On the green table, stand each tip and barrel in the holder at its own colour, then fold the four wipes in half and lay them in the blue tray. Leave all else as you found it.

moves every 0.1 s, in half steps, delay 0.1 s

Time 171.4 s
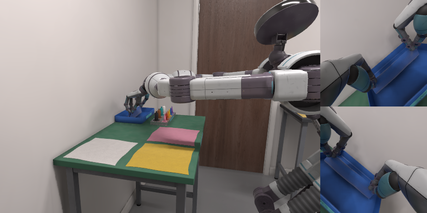C512 R468583653482598504402481507000t517556651i532558653m506571654e618533653 L457583603482598504589518459000t518447653i526436655m506433653e529529481

R514516496498500492500 L514516498497500490500
R514516496498500492500 L512516497498500494500
R512516497498500494500e502494501 L512514497499500496500
R512514497498500494500 L511514495498500494500
R512512497498500494500 L512514497498500494500
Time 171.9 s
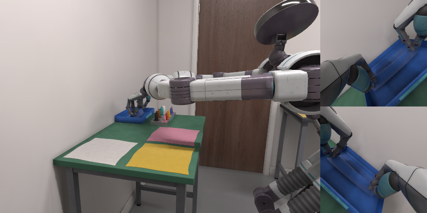C512 R472587652489599502401489507000t517556651i532558653m506571654e619533654 L461588603489599503590511459000t518447653i526436655m506433653e530531480

R512512497498500494500 L512514497498500494500
R510512497498500494500 L512514497498500494500
R510512497498500494500 L510512497498500492500
R510510497498500494500 L508510498
R508508498 L506506498499500496500
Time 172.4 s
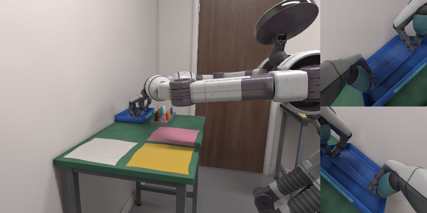C512 R476591651494600501400494508000t517556651i532558653m506571654e619533654 L465591602495600501591505459000t518447652i526436655m506433653e530532480

R504504499499500498500 L504504499
hold
hold
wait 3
R502502499 L502500499
R506504498 L504502499
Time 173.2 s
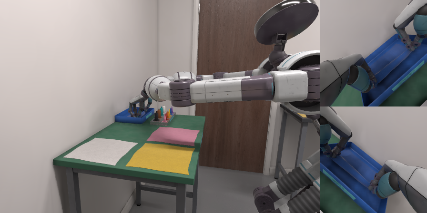C512 R477592651496600501400496508000t517556651i532558653m506571655e619534654 L466592601497600501591503459000t517447652i526436655m506433653e530533480

R508506498501500498500 L506504498
R508506500 L506506498
R506506500 L506506498
R504506501 L506506498
R498504501 L500504500
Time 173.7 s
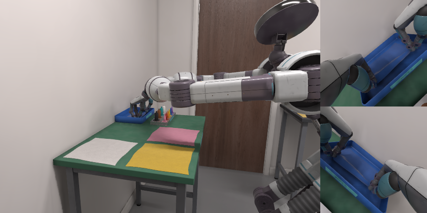C512 R478593651497600501400497508000t517556651i532558653m506571655e620534654 L467593601497600501591503459000t517447652i526436655m506433654e530533480

R492502502 L494502502
R490502503 L492502502
R490502503 L492502502
R490500501 L492500502
R488500501 L492500502
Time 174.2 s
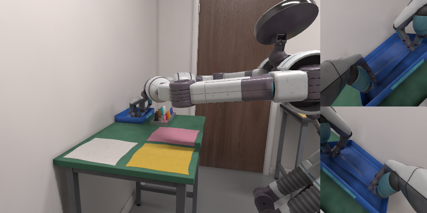C512 R477594651497600501400497508000t517556651i532558653m506571655e619534653 L466594601497600501591503459000t518447652i526436655m506433654e530534480

R488500503 L492500502
R490500503 L492500502
R490500503 L492500502
R492500502 L494500502
hold
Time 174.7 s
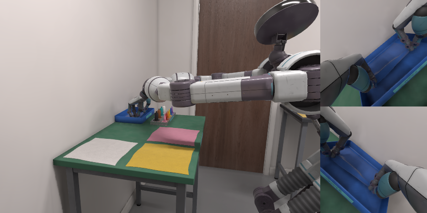C512 R474594652497600501400497508000t517556651i532558653m506571655e616535652 L464594602497600501591503459000t517447652i526436655m506433654e530533482

R498500501 L498500501
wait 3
Rt506516494i497490496m500494497 Lt506481493i503517494m500504498
Rt505502498i498500499m500499498 Lt505494497i503506497m500498499
Rt504487501i499513501m500505499 Lt504510500i503492499m500491500
Rt504484502i499516501m500507500 Lt503515501i501486501m500489501
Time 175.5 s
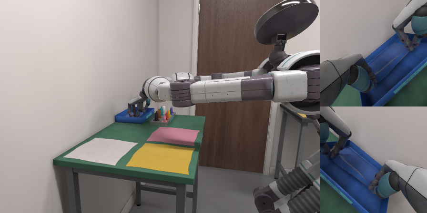C512 R473594652497600501400497508000t517556651i531559654m506572654e615535652 L463594602497600501591503459000t518448653i529437655m506433653e530533482

Rt505481503m500507501
Rt502490502i499510501m500503501 Lt501508501i501490500
Rt500496500i499505500 Lt500502500
Li500498499
hold
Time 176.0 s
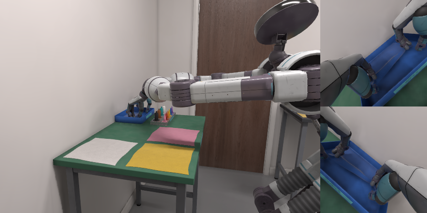C512 R473594652497600501400497508020t522538654i530576655m506579655e615535652 L463594602497600501591503459019t521462653i530423655m505422654e530533482

Ri500501500
hold
Ri500501500
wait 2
R500496500i500501500 L502494499
R502488499 L502488499
R504478499499498498500 L502480499
R504472499 L504472499499498498500
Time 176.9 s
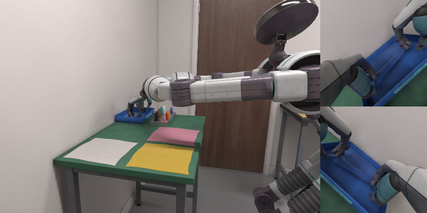C512 R474592652497600501400497507020t521538653i530578654m506579655e615534652 L463592602497600501591503459020t521462653i530422654m505422654e530533482

R502468499499500498500 L504466499
R504464499e501478504 L504464501499500498500
R504464499 L504466499
R504464501499500498500i500499500 L504464499499500498500
R504464501 L502464499
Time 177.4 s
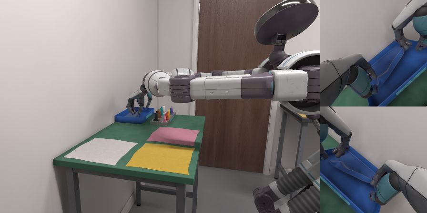C512 R475583651498600501400498507020t521538653i530579654m506578655e616530653 L465583602498600500591502459020t521462653i530422654m505422654e530528481

R502464499499500498500 L504464501499500498500
R504466499 L504468499
R502470499499500498500 L504470499499500498500
R502478499 L502476499
R502486499 L502484501
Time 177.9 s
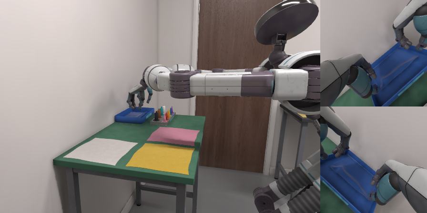C512 R476574651500600500400500507020t521538653i530578654m506578655e616527653 L465574601500600500591500459020t521462653i530422654m505422654e529523481

R500492500
hold
R500500500 L500500500
hold
R500498500t500498500i500502500m500502500 L500498500t500502500i500498500m500498500
R502494499t500494500i500506500m500505500 L500494500t500505500i500495500m500495500e501506502
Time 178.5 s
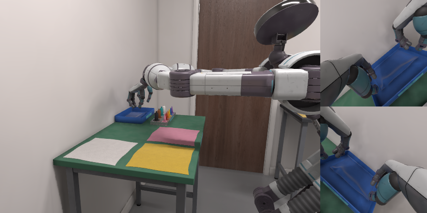C512 R476573651500600500400500507020t521538653i530578654m506578655e615526653 L466573602500600500591500459020t521462653i530422654m505422654e529522481

R502486499t500491500i500509500m500509500 L502488499t500509500i500492500m500492500
R503476497t500489500i500511500m500510500 L505480496t500511500i500490500m500490500
R508470492t500489500i500511500m500511500 L506470492t500511500i500489500m500489500
R516468481t500492500i500508500m500508500 L514466482t500509500i500491500m500491500
R525470468e522484511 L521468469
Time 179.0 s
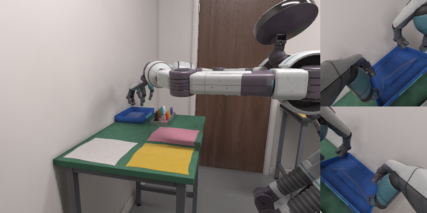C512 R477567650500600500400500507047t521525653i530592654m506592655e616525653 L467568601500600500591500459046t521475653i530409654m505409654e529521480

R532480452498500499500e528486513 L529480453
R539492439e531494514 L536492441
R543500430e533498514 L541500431
R548502427 L544502426
R550500424 L545500421
